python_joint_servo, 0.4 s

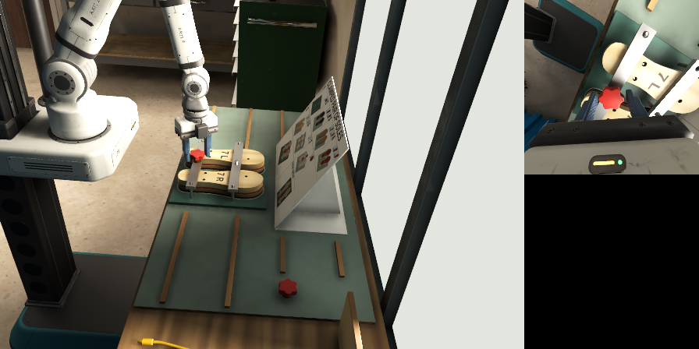R joints -4 25 142 -1 12 -117, 379 24 94, 0 -1 -100, 84 55 0, 52. Torso joints 536. Base. Camera 578 -1077 811, -1 82 -57, 100 5 6
arm.servo_j([-0.078, 0.444, 2.486, -0.025, 0.214, -2.048])
arm.gripper.move(0.052)
torso.move(0.536)
base.move(0.000, 0.000, 0.000)

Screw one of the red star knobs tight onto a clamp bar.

arm.servo_j([-0.077, 0.445, 2.486, -0.021, 0.214, -2.618])
arm.gripper.move(0.029)
